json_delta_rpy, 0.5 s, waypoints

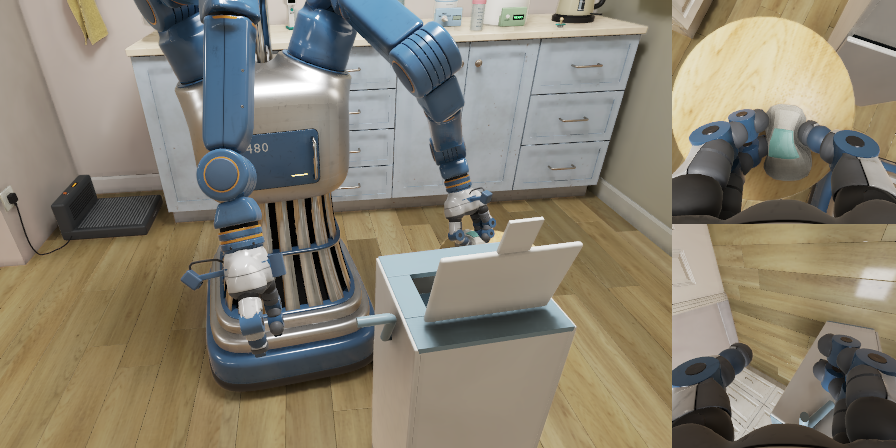R 626 -76 573, 51 8 -86, -86 14 -50, 60, tips 0 -42 116, 15 41 117, -15 41 117. L 288 429 433, 47 18 -87, 35 -94 0, 26, tips 0 25 114, 15 -23 117, -16 -25 117. Camera 1108 -65 1026, -84 17 -52, 22 98 -3

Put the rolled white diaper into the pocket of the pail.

{"right": {"position": {"x": -0.1, "y": -0.1, "z": 0.0}, "grip": 0.52, "thumb": {"thumb_x": 0.0, "thumb_y": 0.2, "thumb_z": 0.0}, "index": {"index_x": -0.1, "index_y": -0.2, "index_z": 0.0}, "middle": {"middle_x": -0.1, "middle_y": 0.1, "middle_z": 0.1}}, "left": {"position": {"x": 37.1, "y": -23.3, "z": 84.4}, "rotation": {"roll": 1.0, "pitch": 3.0, "yaw": -4.2}, "grip": 0.09, "thumb": {"thumb_x": 0.0, "thumb_y": -5.1, "thumb_z": -1.0}, "index": {"index_x": 0.0, "index_y": 3.2, "index_z": -1.1}, "middle": {"middle_x": 0.1, "middle_y": 4.8, "middle_z": -2.0}}}
